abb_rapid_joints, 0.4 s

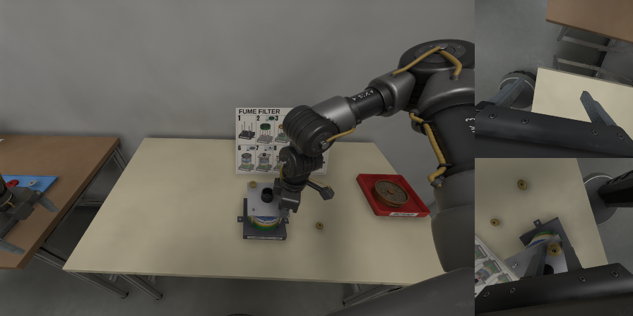R joints 106 34 -116 133 -69 -1 -55, 393 -230 1014, 0 0 -100, -87 49 0, 33. L joints 108 57 -122 96 -72 8 21, 501 469 1012, 0 0 -100, 96 -28 0, 110. Torso joints 821. Base. Camera 130 -20 1521, 70 -17 -69, -24 -97 0
T_ROB_R: MoveAbsJ [106.2,33.8,-116.1,133.3,-68.6,-1.2,-54.8], vmax, fine, tool0;
T_ROB_R: g_MoveTo 33.3;
T_ROB_L: MoveAbsJ [108.2,56.7,-122.2,95.6,-72.4,8.0,21.0], vmax, fine, tool0;
T_ROB_L: g_MoveTo 110.0;
Set_torso [821.1];
Set_base [0.0,0.0,0.0];

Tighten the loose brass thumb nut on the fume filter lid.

T_ROB_R: MoveAbsJ [106.1,33.8,-115.8,133.4,-68.9,-1.1,-112.6], vmax, fine, tool0;
T_ROB_L: MoveAbsJ [108.4,56.7,-122.2,95.6,-72.5,8.1,21.0], vmax, fine, tool0;
Set_torso [819.9];
